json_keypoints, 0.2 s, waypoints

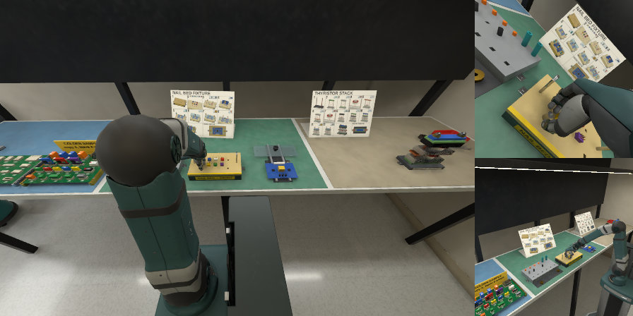R 103 -473 75, 0 0 -100, 6 -100 0, 24, tips 15 27 124, 21 66 125, 4 67 125. Base. Head -92 43. Camera -62 90 648, -2 -73 -68, -100 3 0
{"arm": {"points": [103.5, -473.3, 195.3, 101.7, -450.8, 75.4, 104.5, -495.0, 75.3], "thumb": [15.0, 27.2, 124.1], "index": [21.1, 66.3, 125.0], "middle": [4.0, 66.6, 125.2]}, "base": [0.0, 0.0, 0.000], "head": [-1.600, 0.752]}

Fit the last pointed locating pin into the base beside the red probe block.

{"arm": {"points": [105.6, -473.3, 226.2, 103.7, -451.0, 106.3, 106.4, -495.0, 106.2], "thumb": [15.0, 27.5, 124.1], "index": [21.1, 66.0, 125.2], "middle": [4.0, 67.5, 125.2]}}
